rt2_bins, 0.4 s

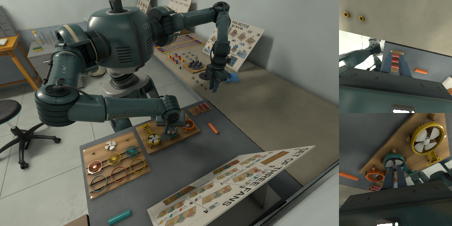R 379 -37 49, -27 27 -92, -70 -71 -1, 10. L 361 284 91, 0 -1 -100, 97 -25 0, 19. Base. Camera 730 -356 592, -54 48 -69, 67 74 -2

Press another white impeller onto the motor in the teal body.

0 128 128 124 128 128 128 255 128 128 128 128 128 128 211 128 128 128
